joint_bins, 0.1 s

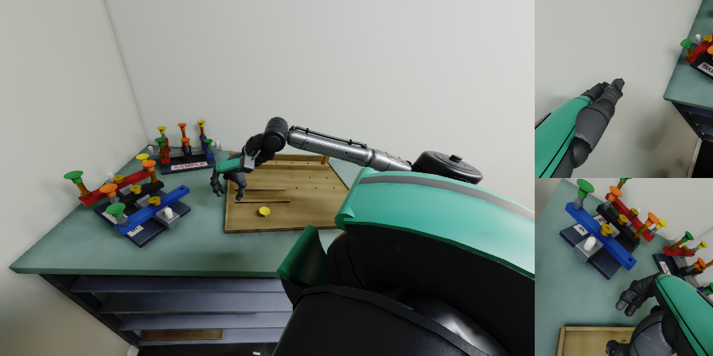R joints 113 109 -101 135 81 -59 13, 386 -343 965, -1 0 -100, 96 27 0, 39, tips 15 20 124, 24 73 125, 7 73 125, -10 40 66, -21 40 59. L joints 120 51 -67 125 89 -105 71, 392 125 1190, 0 1 -100, -100 0 0, 29, tips 55 -104 74, 27 -143 97, 4 -154 102, -18 -145 97, -39 -120 88. Torso joints 236. Base. Head -55 31. Camera 111 -74 1303, 41 -70 -58, -81 -57 11

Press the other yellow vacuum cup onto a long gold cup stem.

127 143 127 127 139 128 100 103 128 128 128 128 128 128 128 128 128 128 128 128 128 128 128 128 128 128 128 128 128 128 78 128 128 128 128 128 128 128 128 128 128 128 128 128 128 128 128 128 128 128 128 128
